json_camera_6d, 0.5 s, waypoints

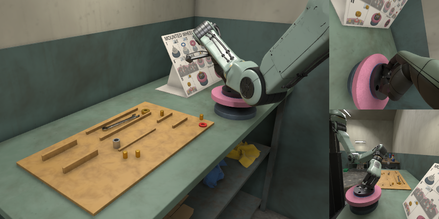R 270 -88 1149, 42 90 11, 40 -30 87, 0, tips 21 42 130, 25 67 131, 8 54 76, -14 51 67. Base. Camera 493, 0 -91 -41
{"arm": {"position": [0.270, -0.088, 1.149], "rotation": [-0.816, 0.316, 0.485, 0.401, -0.295, 0.867], "gripper": 0.000, "thumb": [0.021, 0.042, 0.130], "index": [0.025, 0.067, 0.131], "middle": [0.008, 0.054, 0.076], "ring": [-0.014, 0.051, 0.067]}, "base": [0.000, 0.000, 0.000]}

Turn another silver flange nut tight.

{"arm": {"position": [0.271, -0.089, 1.152], "rotation": [-0.864, 0.391, 0.317, 0.194, -0.323, 0.926], "gripper": 0.000, "thumb": [0.021, 0.041, 0.130], "index": [0.025, 0.068, 0.131], "middle": [0.008, 0.054, 0.076], "ring": [-0.014, 0.052, 0.067]}, "base": [0.000, 0.000, 0.000]}
